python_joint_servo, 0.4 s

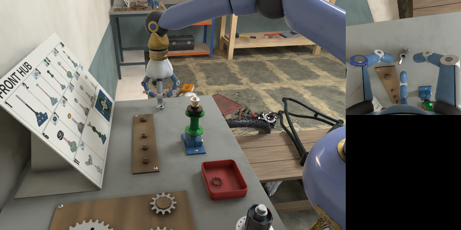R joints 78 64 44 59 -42 71 -168, 381 -516 40, -1 0 -100, -63 77 0, 46, tips 0 -31 133, 27 15 133, -27 16 133. Torso joints 490. Base. Camera 619 215 451, -31 -79 -53, -93 37 -1
arm.servo_j([1.356, 1.118, 0.769, 1.035, -0.730, 1.236, -2.925])
arm.gripper.move(0.046)
arm.move_thumb(0.000, -0.031, 0.133)
arm.move_index(0.027, 0.015, 0.133)
arm.move_middle(-0.027, 0.016, 0.133)
torso.move(0.490)
base.move(0.000, 0.000, 0.000)

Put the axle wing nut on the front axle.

arm.servo_j([1.351, 1.158, 0.747, 1.058, -0.747, 1.175, -2.917])
